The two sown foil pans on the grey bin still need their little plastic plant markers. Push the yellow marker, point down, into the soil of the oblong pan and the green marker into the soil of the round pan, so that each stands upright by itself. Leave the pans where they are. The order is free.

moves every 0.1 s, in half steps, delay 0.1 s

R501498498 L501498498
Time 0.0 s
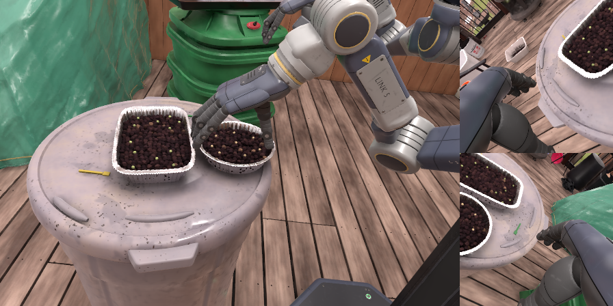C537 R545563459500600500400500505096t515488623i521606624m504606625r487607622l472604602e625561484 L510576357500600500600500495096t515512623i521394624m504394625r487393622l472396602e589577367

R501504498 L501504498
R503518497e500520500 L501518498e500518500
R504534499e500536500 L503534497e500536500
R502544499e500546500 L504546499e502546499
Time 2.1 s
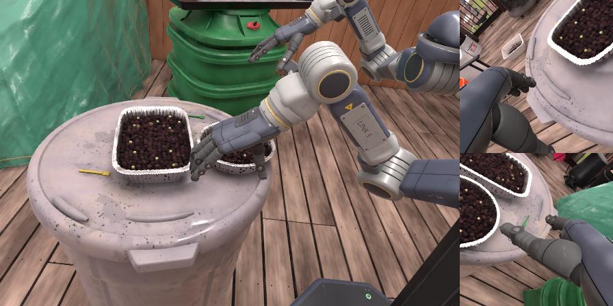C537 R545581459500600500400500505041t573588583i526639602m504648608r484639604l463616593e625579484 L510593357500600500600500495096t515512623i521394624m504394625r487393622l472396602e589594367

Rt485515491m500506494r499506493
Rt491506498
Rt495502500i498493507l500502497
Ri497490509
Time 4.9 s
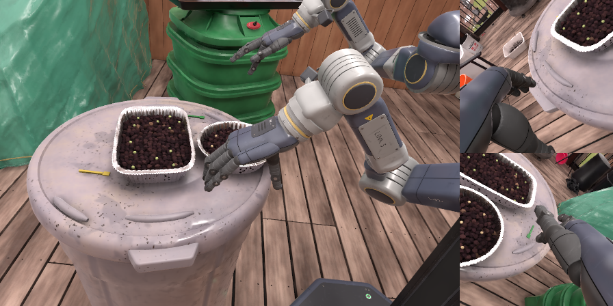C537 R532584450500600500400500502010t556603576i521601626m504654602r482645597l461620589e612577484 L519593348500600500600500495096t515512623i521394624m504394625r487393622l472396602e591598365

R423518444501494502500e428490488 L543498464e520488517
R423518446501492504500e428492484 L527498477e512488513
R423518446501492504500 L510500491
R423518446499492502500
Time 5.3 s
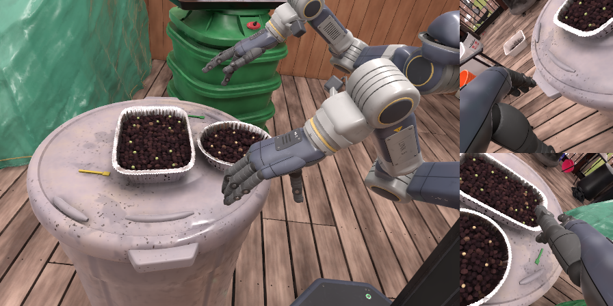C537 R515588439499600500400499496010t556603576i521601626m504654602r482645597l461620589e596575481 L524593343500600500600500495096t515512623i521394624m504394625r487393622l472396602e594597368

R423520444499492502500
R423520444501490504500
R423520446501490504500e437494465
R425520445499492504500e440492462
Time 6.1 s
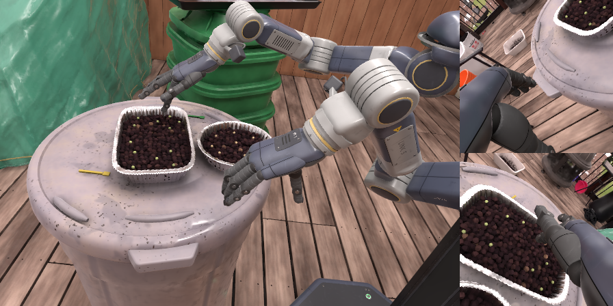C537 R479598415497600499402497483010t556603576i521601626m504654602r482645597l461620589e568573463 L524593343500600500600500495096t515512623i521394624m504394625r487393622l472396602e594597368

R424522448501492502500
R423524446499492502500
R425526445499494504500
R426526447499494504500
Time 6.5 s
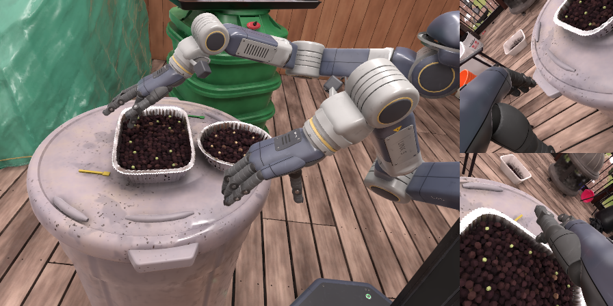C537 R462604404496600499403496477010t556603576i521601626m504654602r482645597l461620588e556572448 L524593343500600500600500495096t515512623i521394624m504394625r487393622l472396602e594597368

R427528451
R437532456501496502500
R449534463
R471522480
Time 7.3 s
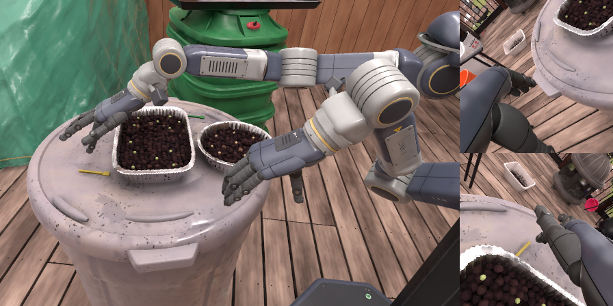C537 R446612394495600499404494474010t556603576i521602626m504654602r482645597l461621588e548569427 L524593343500600500600500495096t515512623i521394624m504394625r487393622l472396602e594597368

hold
hold
L503498495
hold
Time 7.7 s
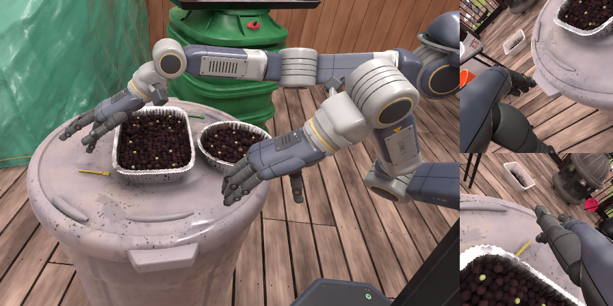C537 R446612394495600499404494474010t556603576i521602625m504654602r482645597l461621588e548569427 L524593343500600500600500495096t515512623i521394624m504394625r487393622l472396602e594597368

hold
hold
R499512498
R497528497
R497538497
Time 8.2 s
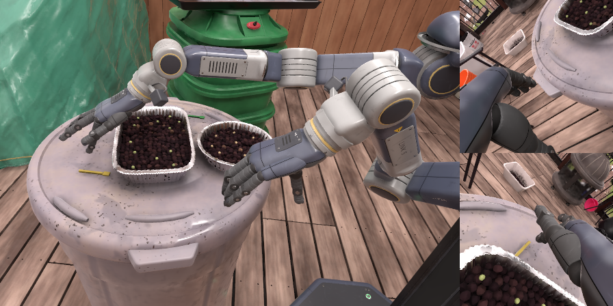C537 R446615394495600499404495474010t556603576i521602625m504654602r482645597l461621588e548570425 L524593343500600500600500495096t515512623i521394624m504394625r487393622l472396602e594597368

R498540499
R500538500
R503530497
R503522497
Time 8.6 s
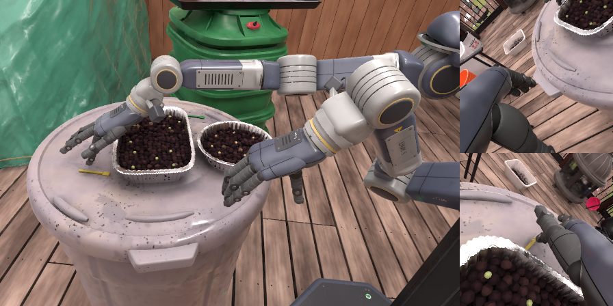C537 R445623394495600499404495474010t556603576i521602625m504654602r482645597l461621588e548573422 L524593343500600500600500495096t515512623i521394624m504394625r487393622l472396602e594597368

R504518499
R504510499
R504502499i500505499
Ri501506498
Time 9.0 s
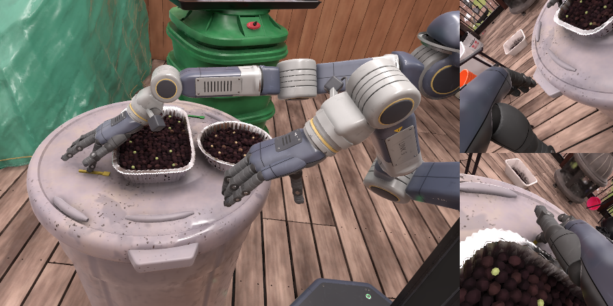C537 R444626393494600498404494474010t556603576i521602625m504654602r482645597l461621588e548574421 L524593343500600500600500495096t515512623i521394624m504394625r487393622l472396602e594597368

Ri501506498
Ri501505498
Ri501502499
R506496500i500498501
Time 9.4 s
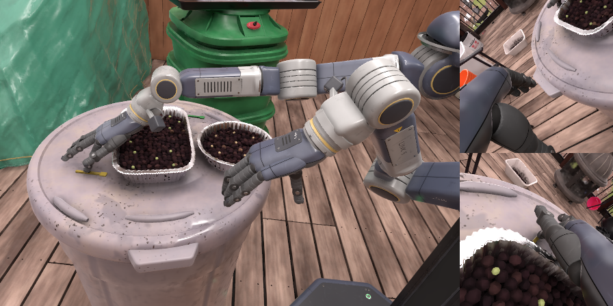C537 R444627393495600499404494474013t556603576i522609623m504654602r482645597l461621588e548574421 L524593343500600500600500495096t515512623i521394624m504394625r487393622l472396602e594597368

Ri499497501
hold
hold
Ri500498501
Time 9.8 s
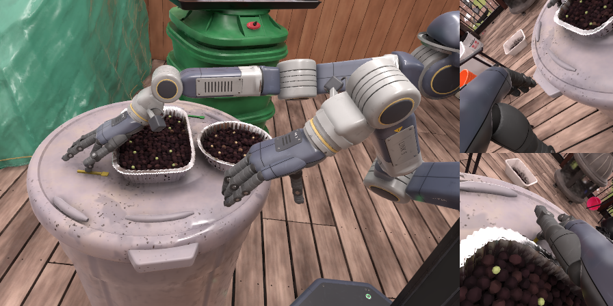C537 R445627394495600499404494474012t556603576i521606624m504654602r482645597l461621588e548574422 L524593343500600500600500495096t515512623i521394624m504394625r487393622l472396602e594597368

R508498491500502500500i500494502
R514498477500506500500e500498506
R521498465500512500500i500495502e501500510
R524498455500516500500i501496501
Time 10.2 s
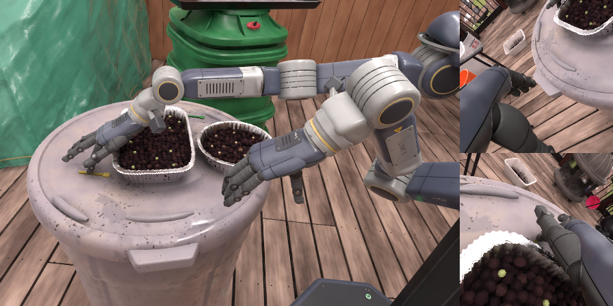C537 R447626389494600499402494479010t556603576i521602626m504654602r482645597l461621588e548574424 L524593343500600500600500495096t515512623i521394624m504394625r487393622l472396602e594596368

R525500451502520499500i501499500
R524500449502522499500i501505498
R524500447499522498500i501509497
R524500447499522498500i501507498
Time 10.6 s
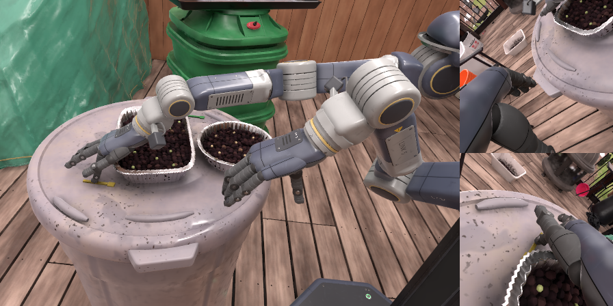C537 R451626380494600500400494492008t556603576i521599626m504654602r482645597l461621588e548574421 L524593343500600500600500495096t515512623i521394624m504394625r487393622l472396602e594597368

R522498447500522500500i500506498
R522498449500522500500i500506498
R521498452500518500500i499506498
R518498457500514500500i500502499
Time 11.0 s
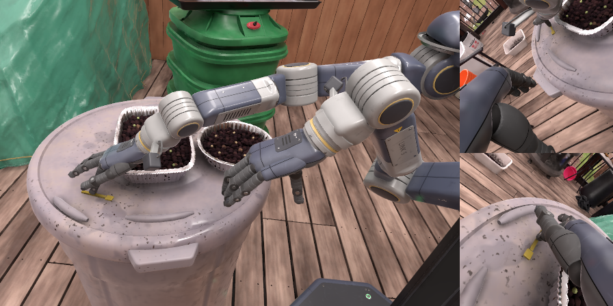C537 R455626369494600500401494509012t556603576i521607624m504654602r482645597l461621588e547574413 L524593343500600500600500495096t515512623i521394624m504394625r487393622l472396602e594597368

R514498471500508500500i500499500
hold
R504498499i500501500
hold
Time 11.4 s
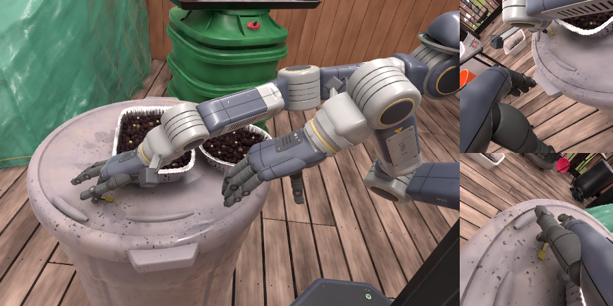C537 R457626364494600501401494514010t556603576i521603625m504654602r482645597l461621588e547573410 L524593343500600500600500495096t515512623i521394624m504394625r487393622l472396602e594597368

hold
hold
hold
hold
R500500500
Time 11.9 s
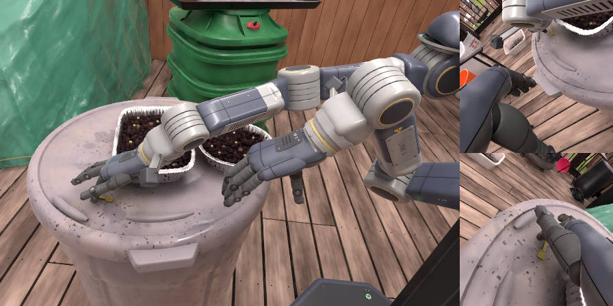C537 R457626364494600501401494514012t556603576i521606624m504654602r482645597l461621588e547573410 L524593343500600500600500495096t515512623i521394624m504394625r487393622l472396602e594597368

hold
R502498499
hold
R504494501502500499500
R506482507506492498500
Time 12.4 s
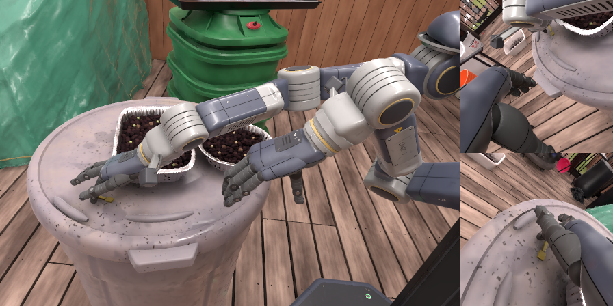C537 R457626364494600501401494514012t556603576i521606624m504654602r482645597l461621588e547573410 L524593343500600500600500495096t515512623i521394624m504394625r487393622l472396602e594597368

R509470510510484497500
R513470517514478498500
R518480518516474497500e496488528
R518490520516474497500
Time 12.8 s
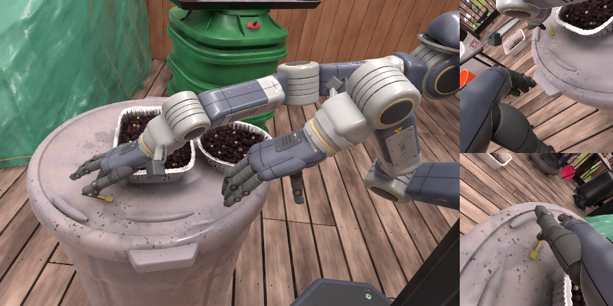C537 R459621367496600509400495500012t556603576i521606624m504654602r482645597l461621588e547571416 L524593343500600500600500495096t515512623i521394624m504394625r487393622l472396602e594597368

R519498521515474495500
R518508520513478496500
R515518516511482497500
R511520509
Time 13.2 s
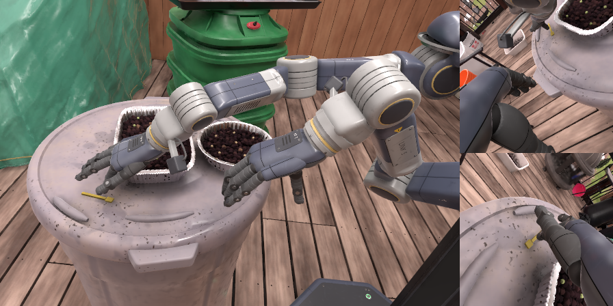C537 R462622371496598519402499482012t556603576i521606624m504654602r482645597l461621588e547572422 L524593343500600500600500495096t515512623i521394624m504394625r487393622l472396602e594597368

R506518500502496499500
R502512499
R502508499
hold
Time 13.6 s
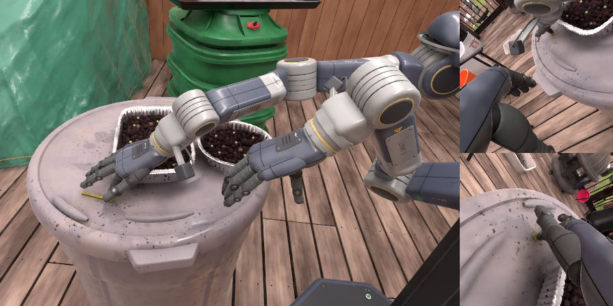C537 R463626372496598521402500479012t556603576i521606624m504654602r482645597l461621588e548574422 L524593343500600500600500495096t515512623i521394624m504394625r487393622l472396602e594597368

R502502499500502500500
R503502491500504500500i501498501
R507500481500508500500i501496501
R509500474500510500500i502495502
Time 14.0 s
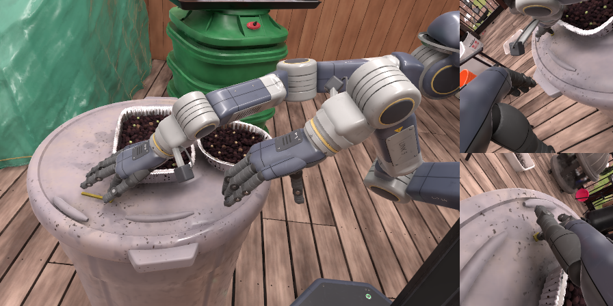C537 R463626371496598520402499481012t556603576i521606624m504654602r482645597l461621588e548573420 L524593343500600500600500495096t515512623i521394624m504394625r487393622l472396602e594597368

R509500474500508500500i502494502
R509502474502508499500i502494502
R510502476501510498500i502496501
R511502474499510498500i501499500
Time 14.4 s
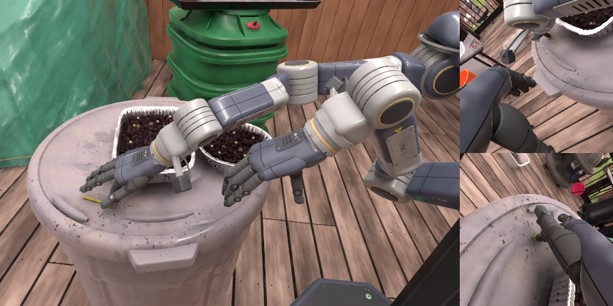C537 R464626366496598521401499488010t556603576i521602625m504654602r482645597l461621588e547573415 L524593343500600500600500495096t515512623i521394624m504394625r487393622l472396602e594597368

R510502476499508498500i501500500
R506502484i500497501
Ri500494502
R504502499i500494502
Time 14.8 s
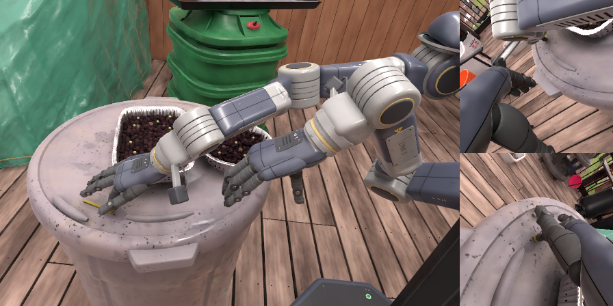C537 R465626362498598521400499493010t556603576i521603625m504654602r482645597l461621588e547573411 L524593343500600500600500495096t515512623i521394624m504394625r487393622l472396602e594597368

Ri501496501
Ri501501500
R502500501i502506498 L506498500
R502494501i502509497 L531498499e527492515
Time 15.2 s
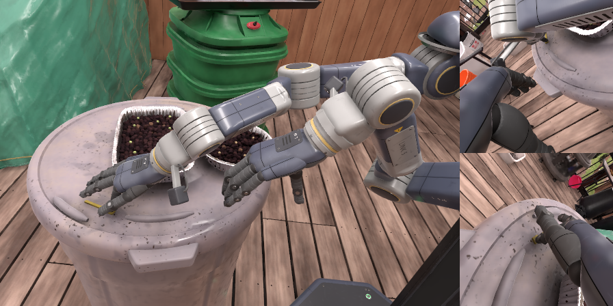C537 R465626362497598521400499492009t556603576i521601626m504654602r482645597l461621588e547573411 L524593343500600500600500495096t515512623i521394624m504394625r487393622l472396602e594597368

R502482501i503509497 L560500497e557482529
R502462501i501508497 L570500498e570476531
R504444499i499501500 L566498497e566476526
R504432499505494503500i498497501e495464504 L541498498e540482515
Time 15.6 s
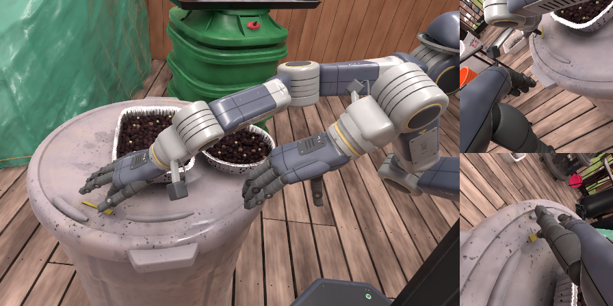C537 R466618362498598521400500493014t556603576i523611622m504654602r482645597l461621588e546569412 L538593342500600500600500495096t515512623i521394624m504394625r487393622l472396602e608592373

R501426498508488506500i498495502e494460508
R500428500508484506500i499497501
R502436499507486504500
R502458499505492503500
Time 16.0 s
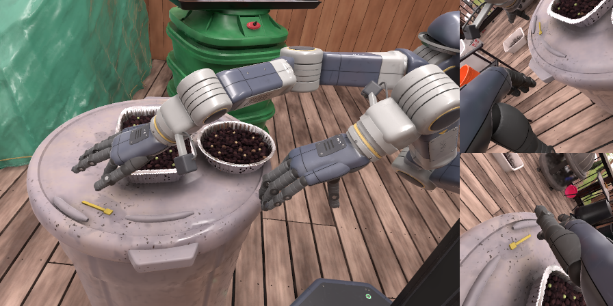C537 R465605362493596525401497483011t556603576i521605624m504654602r482645597l461621588e546562414 L539593342500600500600500495096t515512623i521394624m504394625r487393622l472396602e610591374

hold
hold
hold
hold
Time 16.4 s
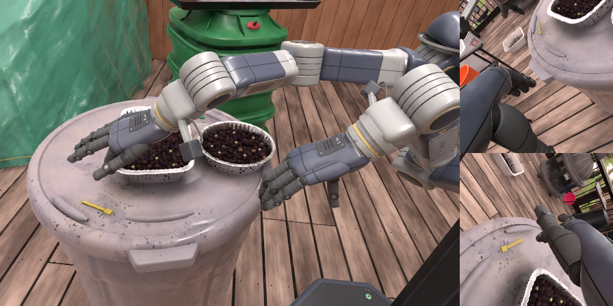C537 R465602362491596527402496481010t556603576i521603625m504654602r482645597l461621588e545561414 L539593342500600500600500495096t515512623i521394624m504394625r487393622l472396602e610591374

hold
hold
L502500501
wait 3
Rt503498501m500499501l499501498
Rt518481512i499503499m500478517r500492508l500499500
Rt519451531i496503499m499431522r502453524l502479514
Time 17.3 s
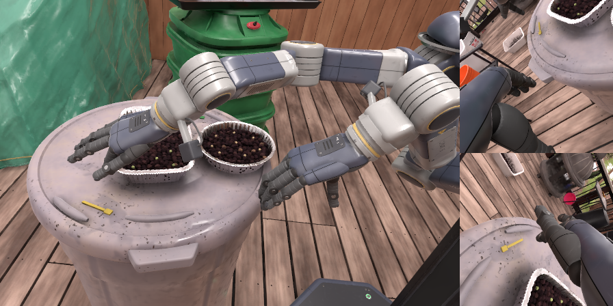C537 R465602362491596527402496481011t557602576i521603625m504652603r482644597l461621588e545561414 L539593342500600500600500495096t515512623i521394624m504394625r487393622l472396602e610592374

Rt496422544i495502499m501400490r505410506l511440512
Rt452408537m502419459r507410466l517423481
Rt447432519m503460452r506445449l513444459
Rt460465504i499500500l510479461
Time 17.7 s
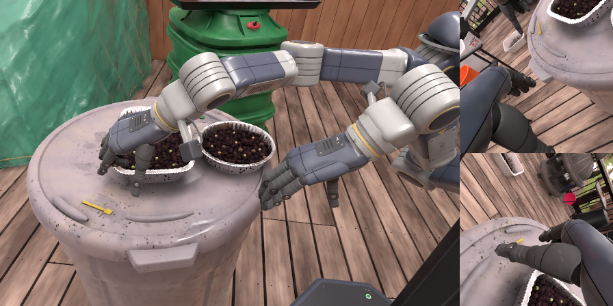C537 R465602362491596527402496481057t535504626i516606624m506546583r490542581l475540578e545561414 L539593342500600500600500495096t515512623i521394624m504394625r487393622l472396602e610592374

Rt485483497l505499482
Rt491492498r500500494l501500494
R496504499505492503500t495507500i500492502
R485512498511482507500t496511501i500489502
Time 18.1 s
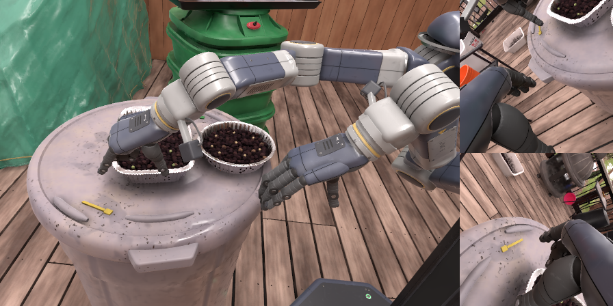C537 R465602362491596527402496480071t517488623i515605624m506543575r490540567l479539560e545561414 L539593342500600500600500495096t515512623i521394624m504394625r487393622l472396602e610591374

R480516496514474511500t499514501i500488501
R480516496516470510500i500489495 L502498499
R484516496516470510500i500490490
R487514498516472512500i501488483
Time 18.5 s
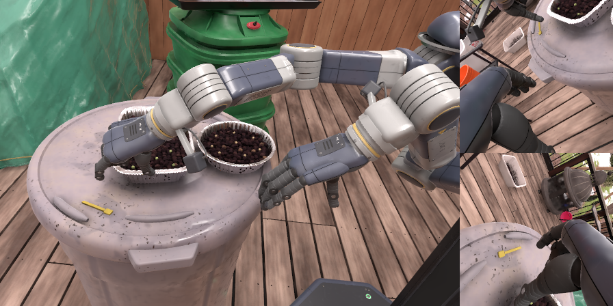C537 R460605362479592534408493461046t515504627i515588623m506543575r490540566l479539560e546564415 L539593342500600500600500495096t515512623i521394624m504394625r487393622l472396602e610591374

R487512498516472512500t500499497i501489487
R487514498516470512500t500504493i501490492e502506514
R489514497514470512500t501510486i501490498e500506515
R491514497514472511500t500511484i500495500e502508514
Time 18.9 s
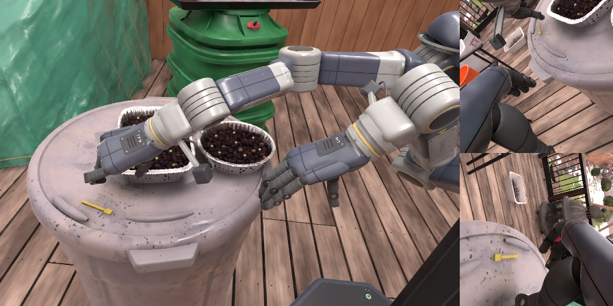C537 R456608361463584539420492441036t516507621i516574608m506543575r490540566l479539560e546565418 L539593342500600500600500495096t515512623i521394624m504394625r487393622l472396602e610591374

R491514498516472510500t500510488i500495500
R489516499516472512500t501509494i501496500
R489518499516470512500t501510498
R491520498516470510500t500502499i500498499m500500499
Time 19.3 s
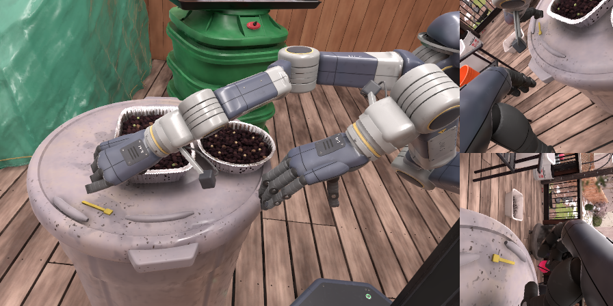C537 R453612361448576539435494424019t516521607i517567608m507543575r490540566l479539560e547568421 L539593342500600500600500495096t515512623i521394624m504394625r487393622l472396602e610591374

R493522498514472511500t500504498i501493497m500500497r500500498l500501498
R493530498514474511500t501502500i499500500m499500500r500500501l501500500
R496528499511480507500t501503500i500501501m500500501r500500501
Ri500501501m500500501r500500501l500500501
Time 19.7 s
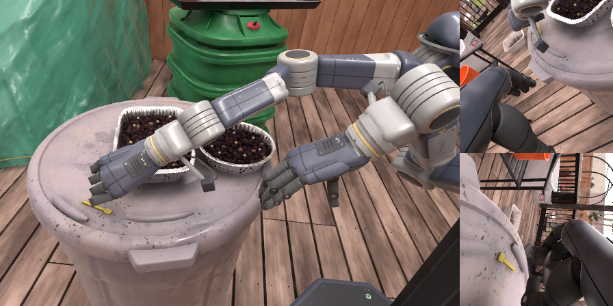C537 R450617361435568535453500412013t517526606i518564607m506543573r490540566l479539559e547571422 L539593342500600500600500495096t515512623i521394624m504394625r487393622l472396602e610591374

R504500499501498502500t500502500i500501500
Ri500501500
R502500499500500500500
hold
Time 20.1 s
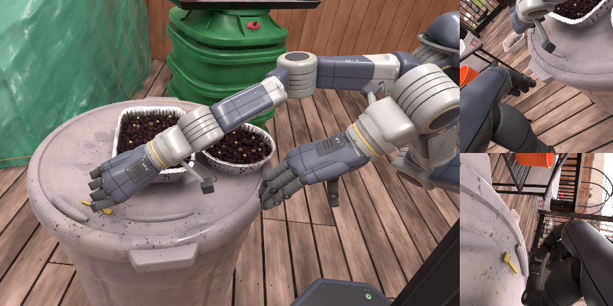C537 R450618361433567534455500411011t517528606i518566607m506543574r490540566l478539560e547571423 L539593342500600500600500495096t515512623i521394624m504394625r487393622l472396602e610591374

hold
R499518496500492500500
R496538493500486500500
R494544495500486500500
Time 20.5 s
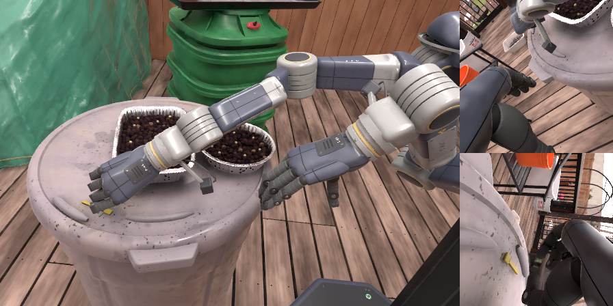C537 R449622360432567530460500409011t517528606i518566607m506543574r490540566l478539560e548573422 L539593342500600500600500495096t515512623i521394624m504394625r487393622l472396602e610591374

R497538497500490500500e503512489
R501530498
R504520499500498500500
R504510501
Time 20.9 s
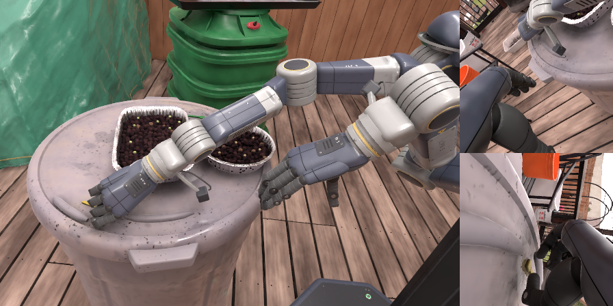C537 R448629359431567527464500407011t517528606i518566607m506543574r490540566l478539560e548576420 L539593342500600500600500495096t515512623i521394624m504394625r487393622l472396602e610591374

hold
hold
R502502499t500504501i500496501
hold
Ri501495500
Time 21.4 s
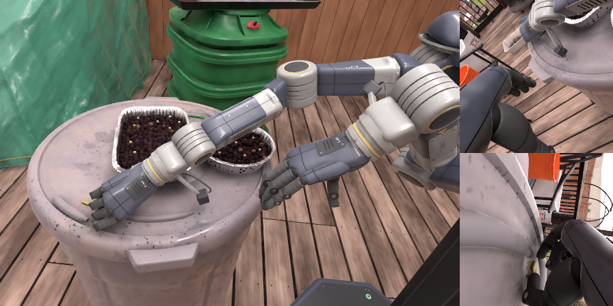C537 R448629359430567527464500407009t517530606i517565608m506543574r490540566l478539560e548576420 L539593342500600500600500495096t515512623i521394624m504394625r487393622l472396602e610591374

Rt501502500i501495500
R503504503t501502500i501495500
Ri501495500
Rt500502500i500495500
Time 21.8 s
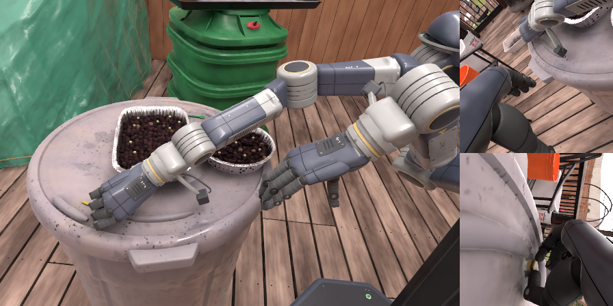C537 R448629359430567526464500407003t517533607i518560608m506543574r490540566l478539560e548576420 L539593342500600500600500495096t515512623i521394624m504394625r487393622l472396602e610591374

Rt500503500i500495500
Rt501500500i500499500
Rt501501498i501498498r500500499l501500499
Rt501503497i501496497m500500497r500500497l501500497
